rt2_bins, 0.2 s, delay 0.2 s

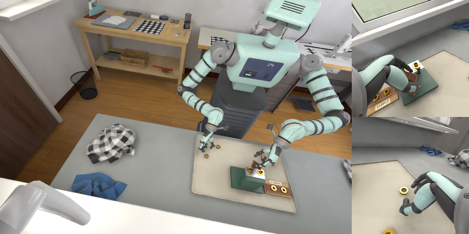R 489 -205 786, 47 36 -81, 61 -79 1, 22, tips 14 16 90, 14 63 91, 5 37 62. L 557 1 900, -2 -48 -87, -100 2 1, 21, tips 13 -16 104, 13 -63 106, 5 -36 63. Base. Camera 947 -377 1558, -65 -4 -76, -16 98 9

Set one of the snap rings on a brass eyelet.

0 128 128 128 128 128 128 186 128 128 128 128 128 128 128 128 128 129 130 127 143 131 111 189 128 128 128 128 128 128 128 128 128 128 128 128
